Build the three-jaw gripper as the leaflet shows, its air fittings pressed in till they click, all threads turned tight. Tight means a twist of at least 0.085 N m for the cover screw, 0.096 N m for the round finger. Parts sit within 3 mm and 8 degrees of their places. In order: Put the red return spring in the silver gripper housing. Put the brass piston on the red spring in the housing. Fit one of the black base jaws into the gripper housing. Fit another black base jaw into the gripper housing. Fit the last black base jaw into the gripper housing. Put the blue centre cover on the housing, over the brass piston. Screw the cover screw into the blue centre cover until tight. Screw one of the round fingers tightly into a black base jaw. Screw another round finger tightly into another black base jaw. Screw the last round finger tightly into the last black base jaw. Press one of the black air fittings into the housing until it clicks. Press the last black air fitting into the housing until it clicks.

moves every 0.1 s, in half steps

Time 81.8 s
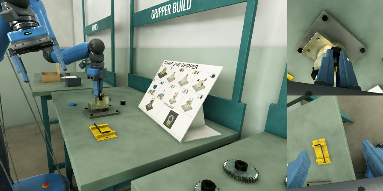C513 R430516376539591485415530457094e348512408 L443551464500600500549500587011e372504499

hold
hold
hold
hold
hold
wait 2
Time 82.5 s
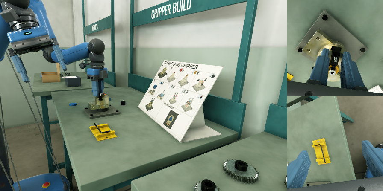C513 R430516376539591485415530457094e348512408 L444551464500600500549500587024e372504499

L500472502500498500500
L506448509500494500510
L528456532500482500500
L548482555500468500500
L556512564500462500500
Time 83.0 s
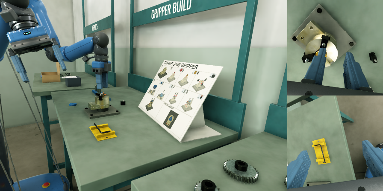C513 R430516376539591485415530457094e348512408 L449543471500600500536500593034e377502500

L558534565500462500500
L556546564500462500500
L555546562500462500500
L555546562500464500500
L553544560500466498500
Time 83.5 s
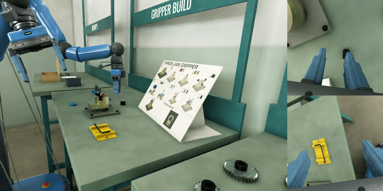C513 R430516377539591485415530457094e348512408 L465555488499600500501500600034e387497505

L538542544500474498500
L523538525500484498500
L510524510
hold
L498500500500500500500
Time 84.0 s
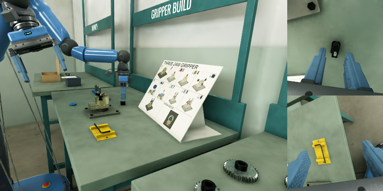C513 R430516377539591485415530457094e348512408 L471563495500600500487500599034e392494507

hold
hold
L500514500
L500528500
L500530500
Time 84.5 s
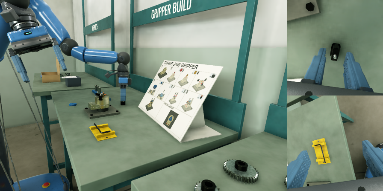C513 R430516377539591485415530457094e348512408 L471566495500600500487500599034e393494507

L500526500
L500516500
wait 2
L500498500500500500466
hold
L500500500
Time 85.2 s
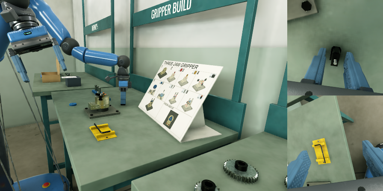C513 R430516377539591485415530457094e348512408 L471570495500600500487500599034e394493507

hold
hold
hold
hold
hold
L496470491500496500500
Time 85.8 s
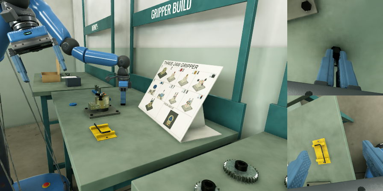C513 R430516377539591485415530457094e348512408 L471570495500600500487500599011e394493507

L490442478500490500500
L482440449500478500500
L473448423500466500500
L469448410500462500500
L469452412500462500500
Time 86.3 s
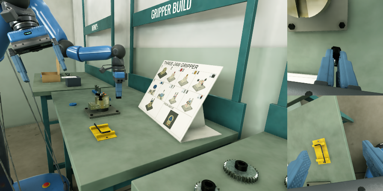C513 R430516377539591485415530457094e348512408 L465555480501600500464500593011e388496502

L475472430500470502500
L483490452500480502500
L493498476500488500500
hold
L500500500498500500500
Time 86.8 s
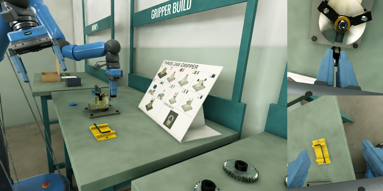C513 R430516376539591485415530457094e348512408 L462551468500600501448500586011e387496497

hold
hold
hold
L496498499
L493498496
L491500494
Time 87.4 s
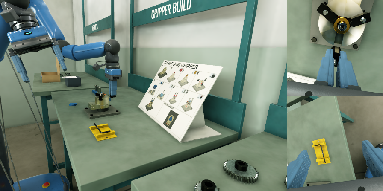C513 R430516376539591485415530457094e348512408 L461551468500600500449500586011e386496497

L491500494
L491498494
L491498496
L489500496
L489500494
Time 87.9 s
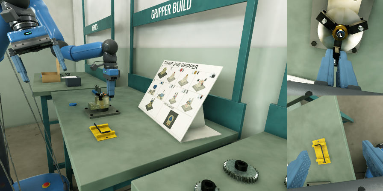C513 R430516376539591485415530457094e348512408 L458551466500600500449500586011e384497497

L491500494
L493498496
L491498496
L491498494
L491500494
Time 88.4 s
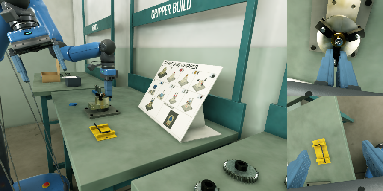C513 R430516377539591485415530457094e348512408 L456551465500600500449500586011e383498497

L491500494
hold
L498498500500500500513
hold
hold
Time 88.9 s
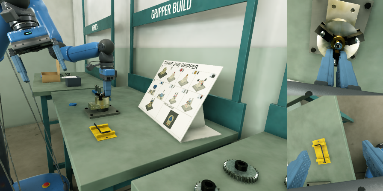C513 R430516377539591485415530457094e348512408 L455551464500600500449500586011e382499497

hold
hold
L500500500
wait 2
L496472501500508500500
L489450504500520498534
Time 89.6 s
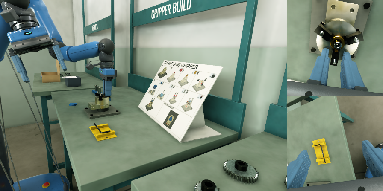C513 R430516377539591485415530457094e348512408 L455549464500600500451500587024e382499497

L475456511503548495500
L462476517504574493500
L455488520506584493500
L455496521507586493500
L455506520508588491500
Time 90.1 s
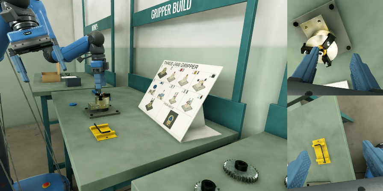C513 R430516377539591485415530457094e348512408 L445542469507600501514498599058e371505501

R500500500 L455512520510588492500
L455518520512588492500
L455524520514586493500
L455526520516586493500
L455526520515586495500
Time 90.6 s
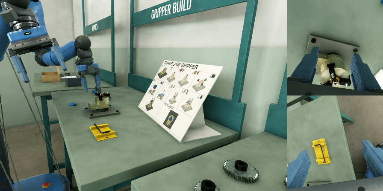C513 R430516376539591485415530457094e348512408 L433547474517599503582485555058e354510508

L457526520518586493500
L457524520520586494500
L456524518522586494500
L456526518524586495500
L455526520524586495500
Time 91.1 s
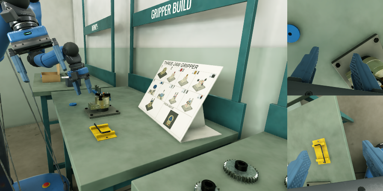C513 R430516377539591485415530457094e348512408 L420555479525597504594477475058e338512516

L455524520526584495500
L455524520527584495500
L455524520527584495500
L457524520527580495500
L460524518527576495500
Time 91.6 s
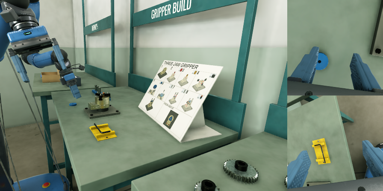C513 R430516377539591485415530457094e348512408 L408561485534594506545489411058e323510527

L469528512523558497500
L482530509515534499500
L491520504506516499500
hold
hold
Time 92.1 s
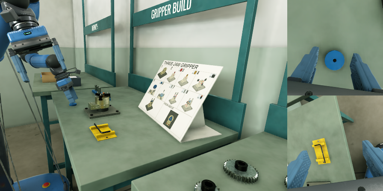C513 R430516377539591485415530457094e348512408 L403567487537593506515500401058e318508532

hold
L500516498
L500530498500500500495
L500522498
L500508498500500500495
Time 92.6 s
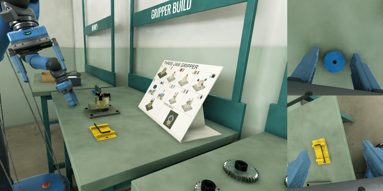C513 R430516377539591485415530457094e348512408 L403571486537593506515500401058e319508531

hold
L500498500500500500495
hold
L500500500500500500495
hold
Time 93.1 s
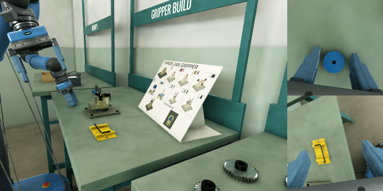C513 R430516377539591485415530457094e348512408 L403571486537593506515500401048e319508531

L500500500500500500495
hold
L500498500500500500495
hold
L500500500500500500495
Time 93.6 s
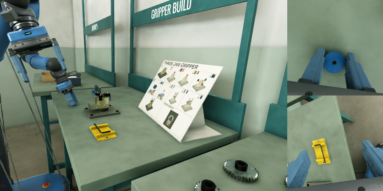C513 R430516377539591485415530457094e348512408 L404571486537593506515500401039e319508531

hold
L500500500500500500495
L500498500500500500504
hold
L498500500
hold
L500496500
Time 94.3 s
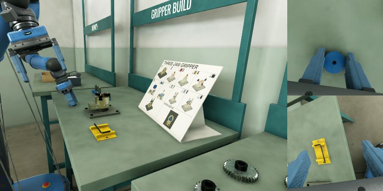C513 R430516377539591485415530457094e348512408 L403571486537593506515500401038e319508531

L507472497500498500500
L516448493500496500500
L541442480500490500500
L564446468500484502500
L575448462500482502500
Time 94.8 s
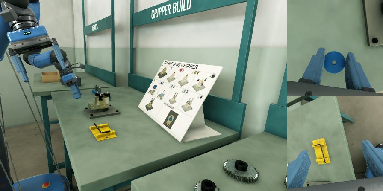C513 R430516377539591485415530457094e348512408 L414558481536593509524500403038e327511525

L575450462500484500500
L575448462502484500500
L575448462502482500500
L575448462500482500500
L575452462500482498500
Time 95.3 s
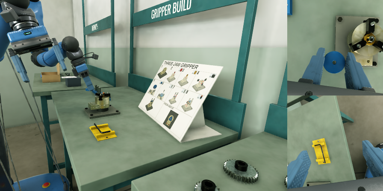C513 R430516377539591485415530457094e348512408 L435544470534593515540501408038e350511508

L577466461500482498500
L577486461500484498500
L564506468500486498500
L543516480498490500500
L518512491498496500500
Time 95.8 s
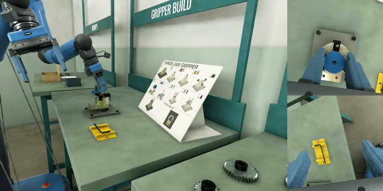C513 R430516376539591485415530457094e348512408 L451543462532593520552501414038e368505496

L502504498
hold
hold
hold
L500504498
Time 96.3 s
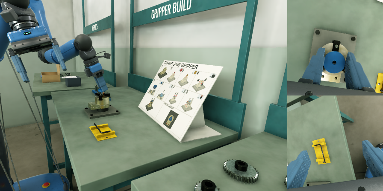C513 R430516377539591485415530457094e348512408 L451544462532593519551500414038e368505496

L500510500
L500512500
L500510500
L498510500
L498510500
